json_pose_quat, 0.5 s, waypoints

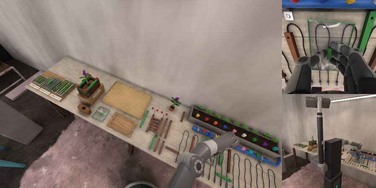R -106 -728 35, 0 0 -100, -98 -18 0, 9, tips 0 -16 175, 30 11 176, 0 16 178, -30 15 177. Base. Camera 245 -134 1139, 32 -49 -81, -78 -62 6
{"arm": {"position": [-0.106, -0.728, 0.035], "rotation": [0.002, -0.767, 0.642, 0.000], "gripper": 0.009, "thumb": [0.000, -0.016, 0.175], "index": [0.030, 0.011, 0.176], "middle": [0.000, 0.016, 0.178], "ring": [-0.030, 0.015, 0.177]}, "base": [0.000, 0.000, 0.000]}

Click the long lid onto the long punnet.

{"arm": {"position": [-0.102, -0.717, 0.130], "gripper": 0.000, "thumb": [0.000, -0.008, 0.172], "middle": [0.000, 0.008, 0.175], "ring": [-0.030, 0.012, 0.176]}}
